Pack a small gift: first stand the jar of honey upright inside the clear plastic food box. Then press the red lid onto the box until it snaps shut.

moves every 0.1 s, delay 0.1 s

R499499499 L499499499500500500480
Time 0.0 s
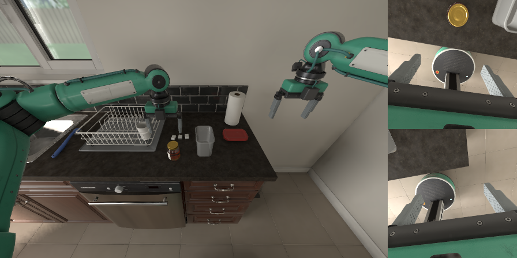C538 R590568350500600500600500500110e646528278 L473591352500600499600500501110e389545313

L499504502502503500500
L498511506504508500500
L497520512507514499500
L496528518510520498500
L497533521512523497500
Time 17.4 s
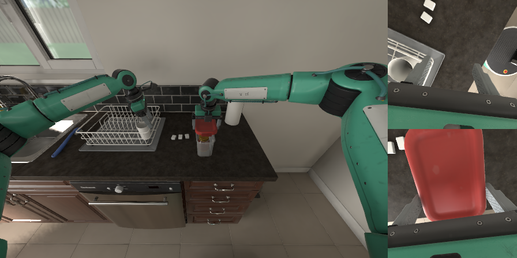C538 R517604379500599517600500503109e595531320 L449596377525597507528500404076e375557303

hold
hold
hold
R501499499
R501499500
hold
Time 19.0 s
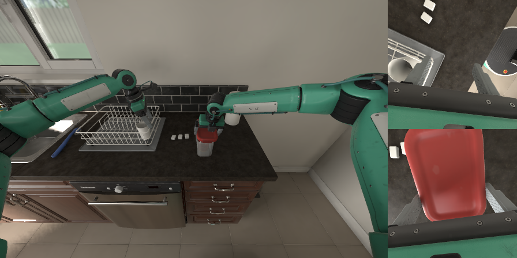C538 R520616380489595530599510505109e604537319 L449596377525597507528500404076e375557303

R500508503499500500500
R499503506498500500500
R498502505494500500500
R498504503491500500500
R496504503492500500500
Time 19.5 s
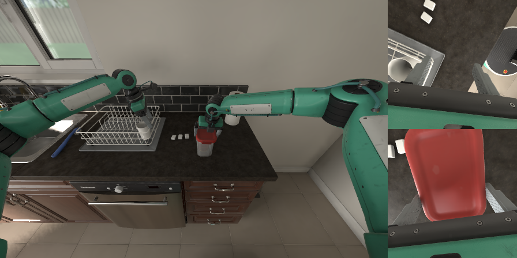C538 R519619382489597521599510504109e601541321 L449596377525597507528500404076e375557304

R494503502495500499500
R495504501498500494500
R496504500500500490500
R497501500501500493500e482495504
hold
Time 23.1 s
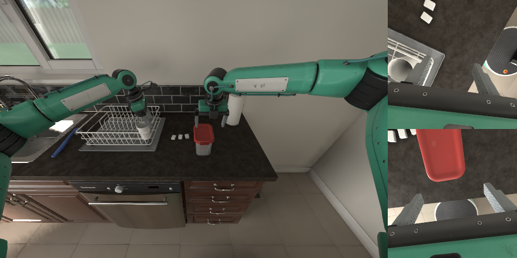C538 R521593369499598517600500504110e602525315 L449596377525597507528500404076e375557304

hold
hold
hold
hold
hold
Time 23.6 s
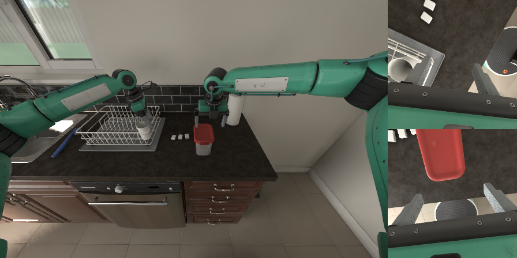C538 R521593369500599517600500504110e602525315 L449596377525597507528500404076e375557303

hold
hold
hold
hold
hold
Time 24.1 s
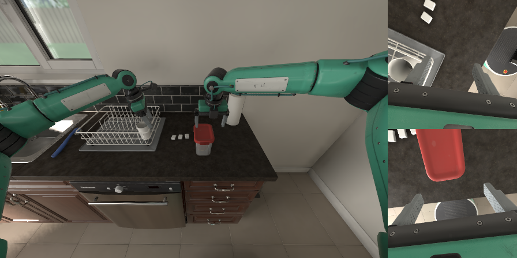C538 R521593369500599517600500504110e602525315 L449596377525597507528500404076e375557303

done
